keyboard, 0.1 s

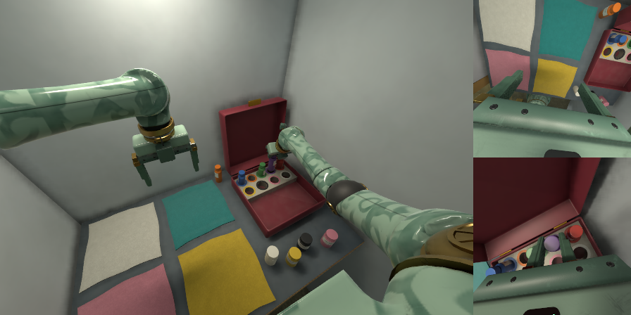R 173 559 648, -13 85 52, 97 1 23, 27. L -165 342 326, 0 100 0, 90 0 43, 110. Camera 697, 0 66 75, 100 0 0

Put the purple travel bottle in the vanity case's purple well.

R> f3 x5
